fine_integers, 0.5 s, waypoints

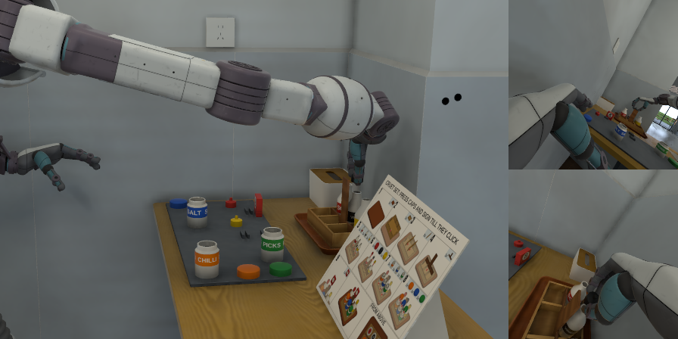R 880 -461 172, 14 15 -98, 72 66 20, 23, tips 21 34 153, 34 76 155, 9 79 154. L 373 115 139, 35 -85 -39, -92 -25 -29, 119, tips 21 14 152, 30 -130 154, 6 -130 154. Base. Camera -662 -1641 672, 68 69 -25, 72 -70 2
88001,-46147,17156,12252,28071,2949,2333,2115,3371,15338,3418,7630,15500,942,7860,15448,37315,11543,13917,16773,-15546,13837,11900,2139,1355,15193,2991,-12965,15358,577,-13017,15447,0,0,0

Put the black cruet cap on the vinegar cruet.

87911,-46190,16117,12277,27986,2891,905,2276,4961,14969,3274,6840,15275,899,7137,15161,37211,11524,13945,16730,-15697,13961,11900,2138,1351,15194,2994,-12959,15360,576,-13010,15448,-10,-13,-1
